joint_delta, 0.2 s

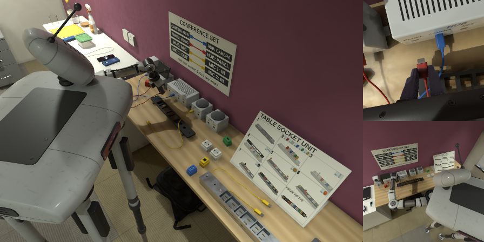R joints -38 91 85 98 -87 -77 -17, 804 -150 58, 22 -22 -95, -69 -72 1, 19. Torso joints 554. Base. Camera -460 -492 1007, 72 12 -68, 16 -99 0

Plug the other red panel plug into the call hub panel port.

R511492507478508507508481 B500500500
